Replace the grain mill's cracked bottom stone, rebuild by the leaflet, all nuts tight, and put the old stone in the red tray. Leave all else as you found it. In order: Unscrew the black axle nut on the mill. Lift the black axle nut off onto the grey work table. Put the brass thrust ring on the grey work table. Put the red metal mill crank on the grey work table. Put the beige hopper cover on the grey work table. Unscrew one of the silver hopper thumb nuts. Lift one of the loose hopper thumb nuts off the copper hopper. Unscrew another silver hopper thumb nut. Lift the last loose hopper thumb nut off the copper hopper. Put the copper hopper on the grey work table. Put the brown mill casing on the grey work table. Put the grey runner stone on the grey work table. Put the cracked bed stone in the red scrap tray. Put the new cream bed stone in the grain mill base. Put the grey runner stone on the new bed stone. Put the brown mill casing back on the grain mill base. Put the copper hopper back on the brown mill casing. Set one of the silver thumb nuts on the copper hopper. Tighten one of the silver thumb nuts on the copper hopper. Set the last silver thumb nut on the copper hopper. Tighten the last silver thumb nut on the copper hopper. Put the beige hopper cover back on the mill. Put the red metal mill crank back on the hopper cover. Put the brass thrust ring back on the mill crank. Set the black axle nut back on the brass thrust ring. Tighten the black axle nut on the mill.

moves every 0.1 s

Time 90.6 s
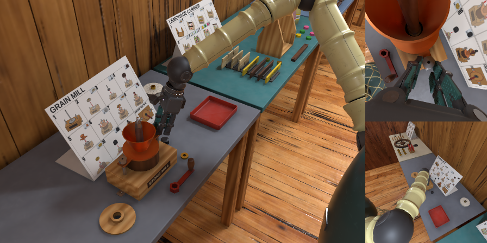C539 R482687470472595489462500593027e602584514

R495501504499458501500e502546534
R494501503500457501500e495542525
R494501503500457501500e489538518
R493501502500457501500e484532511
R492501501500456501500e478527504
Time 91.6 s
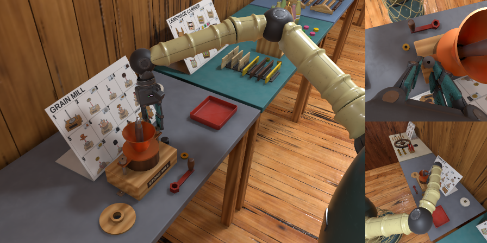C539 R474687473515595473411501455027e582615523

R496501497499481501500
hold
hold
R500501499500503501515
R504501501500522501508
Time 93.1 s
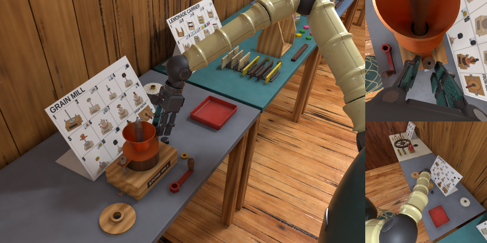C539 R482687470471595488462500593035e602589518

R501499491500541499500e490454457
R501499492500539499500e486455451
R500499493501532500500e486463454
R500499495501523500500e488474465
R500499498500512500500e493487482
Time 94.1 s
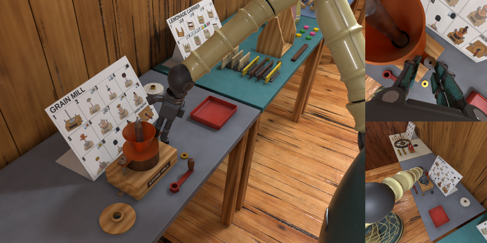C539 R482687467470595506520500598032e596568495

R500500499500500500500
hold
R499500497500494500500
R499500500499479500500
R499500503499465500500
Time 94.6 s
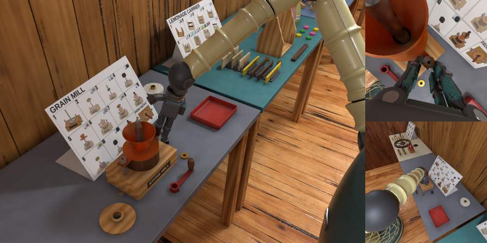C539 R482687469470595501501500600027e598572500

R499500505499458501500e516550555
R497501504500457501500e511553549
R496501504500458501500e504550539
R495501503500458501500e498544529
R494501502500457501500e492539521
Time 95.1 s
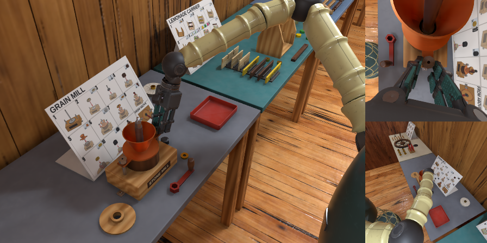C539 R481687472479595478429500571027e602597523

R493501503500457501500
R492501502500456501500
R492501501500455501500
R491501500500454501500e472523497
R491501498500452502500e469521494
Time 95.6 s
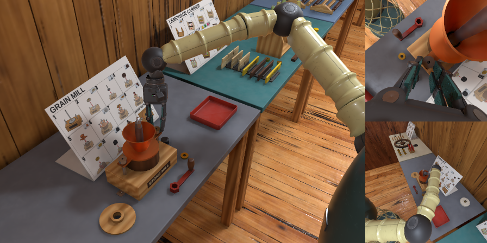C539 R476687473503595469400501493027e590612526

R491501497499453502500e468516490
R493501497499462501500e474510489
R495501497500474502500e483507492
R497501497500487502500
hold
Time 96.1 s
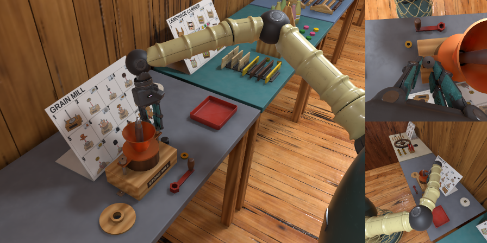C539 R474687472518595474416501445027e579616521

hold
R503501500500522501514
R507501501500544501508
R510500502500551501500e537488516
R510498501500550500500e535487513
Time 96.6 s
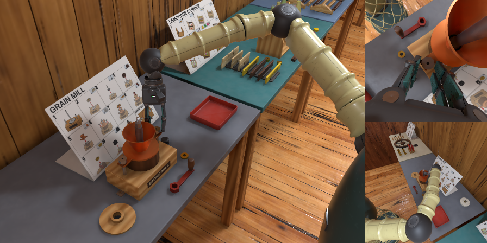C539 R477687473500595470400500502035e589613525

R509499498500548500500
R508499496500545500500
R508499496500544500500
R506499495500544500500e517469490
R505499494500542500500
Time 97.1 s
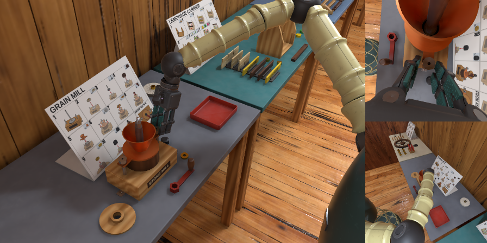C539 R481688471476595480436500577035e601599524

R504499493500541500500
R503498492500541500500e497454465
R502498490500541500500e490453457
R501499491501539499500e486455452
R500499493501532499500
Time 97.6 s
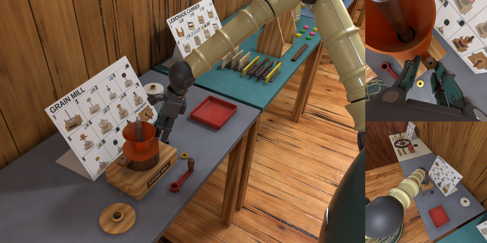C539 R482687467469595502505500600035e599575505

R499499495500523500500
R500499498500512500500
hold
hold
hold
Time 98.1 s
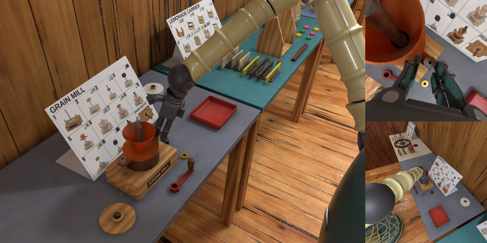C539 R482687467470595506521500598035e596568495

R500500499500499500465
R500500499
R500501498
hold
R499501497499495500500
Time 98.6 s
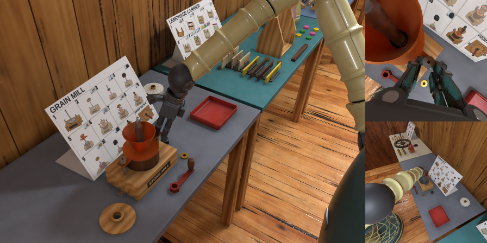C539 R482687468470595507520499598026e596568495

R499501500499479500500
R499501503499464500500e515542552
R498501504499458500500
R497501504499458500500e510552548
R495501503500458501500e504550539
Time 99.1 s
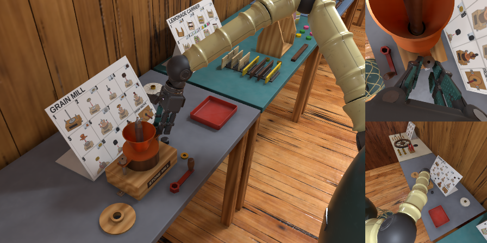C539 R482687471473595487456500590025e602588517

R494501503500457501500e497545529
R493501502499457501500e491539521
R492502501499457501500e486533513
R492502501500456501500e481530507
R491502500500455501500e476526502
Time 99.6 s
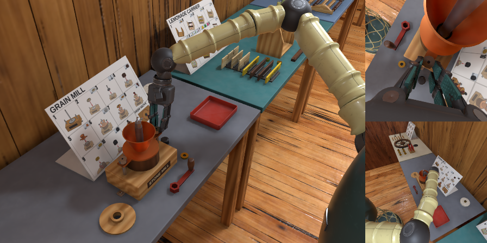C539 R478687473493595471404501528025e597608527

R491502499500453501500e472522497
R490502497499452502500
R491502496499453502500
R493501496500462502500
R495501495500474501500
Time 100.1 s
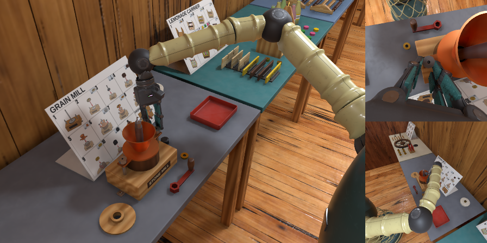C539 R474687473516595473413501451025e581615522

R497501496499487501500
hold
hold
R503501500500517501514e513501509
R505502500500534501510
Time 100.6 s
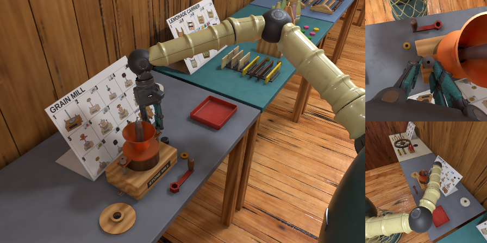C539 R475687473513595472408501460035e580616522

R507501501500540501500
R507499501500539501500e529491512
R507498500500533500500
R505499500500525500500
R503499500500514500500
